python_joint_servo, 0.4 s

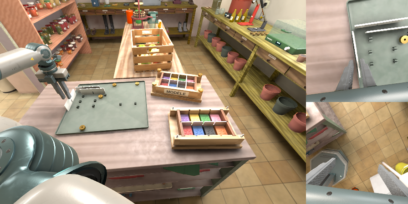R joints 101 73 -89 130 -80 97 -123, 432 -378 1031, 0 0 -100, 0 -100 0, 128. L joints 101 106 -104 92 -93 87 26, 309 772 910, 0 0 -100, 64 -77 0, 20. Torso joints 699. Base. Head 34 45. Camera 120 47 1427, 59 40 -70, 56 -83 0
right.servo_j([1.761, 1.280, -1.547, 2.263, -1.396, 1.694, -2.147])
right.gripper.move(0.128)
left.servo_j([1.762, 1.843, -1.812, 1.599, -1.625, 1.514, 0.453])
left.gripper.move(0.020)
torso.move(0.699)
base.move(0.000, 0.000, 0.000)
head.move(0.599, 0.780)

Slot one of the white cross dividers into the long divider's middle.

right.servo_j([1.763, 1.280, -1.546, 2.262, -1.394, 1.695, -2.147])
left.servo_j([1.757, 1.836, -1.894, 1.590, -1.624, 1.426, 0.456])
torso.move(0.698)
